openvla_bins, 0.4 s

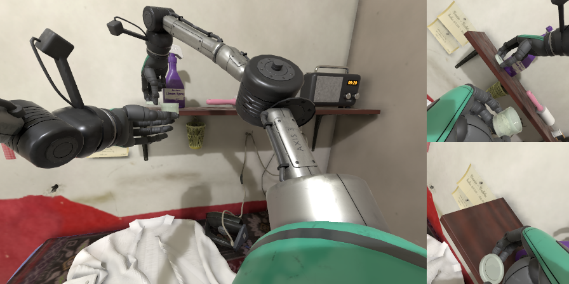R -194 -135 551, 4 95 30, -57 -23 79, 41, tips 16 19 124, 23 76 125, 6 74 126, -10 40 60, -21 40 55. L -101 -57 381, 78 -14 61, 62 6 -78, 19, tips 15 -26 125, 21 -73 126, 4 -48 124, -12 -53 122, -28 -55 109. Camera 39, 1 -97 -25

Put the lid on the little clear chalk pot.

162 132 65 127 140 131 70 128 128 128 128 128 128 128 128 128 128 128 127 127 129 126 128 128 128 128 128 128 10 128 128 128 128 128 128 128 128 128 128 128 128 128 128 128
